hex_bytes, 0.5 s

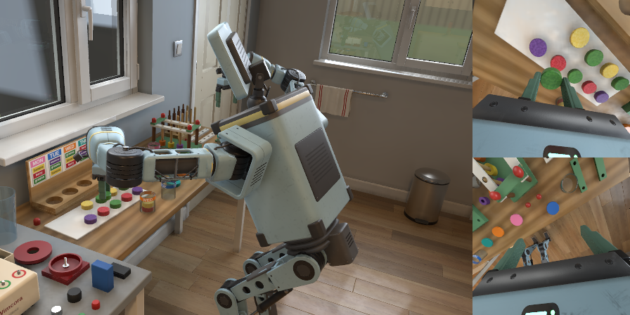R 3 557 1974, 0 100 0, 66 0 75, 110. L -395 728 1317, -1 100 -1, 2 1 100, 40. Base. Camera 832, 3 39 92, 100 -9 0

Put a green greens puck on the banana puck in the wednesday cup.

800800800800800800000385A8A760800800800A9A800800800
